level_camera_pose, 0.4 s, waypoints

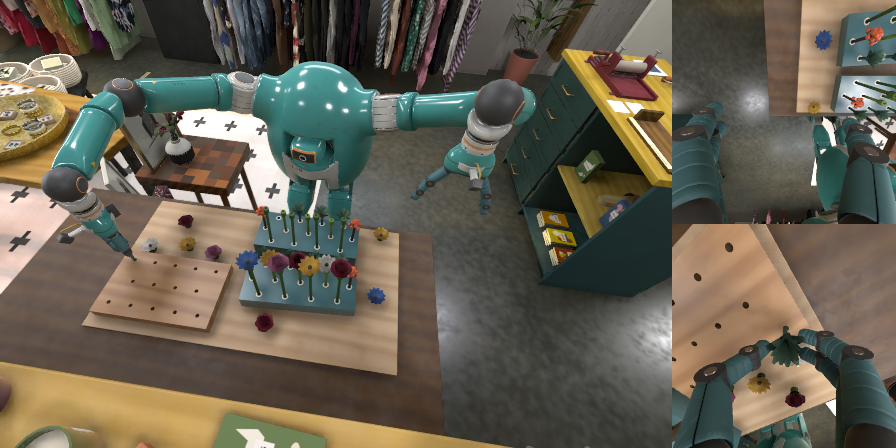R -532 713 452, 0 100 0, -78 0 62, 30, tips 0 -23 145, 12 23 147, -12 24 146. L 279 500 464, 0 100 0, -98 0 19, 126, tips 0 75 145, 12 -74 147, -12 -74 147. Base. Camera 823, 4 79 61, 100 -5 0
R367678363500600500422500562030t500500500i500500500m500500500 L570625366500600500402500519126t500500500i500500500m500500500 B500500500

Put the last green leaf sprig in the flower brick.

R369670364500600500422500562014t500508498i500494499m500495499
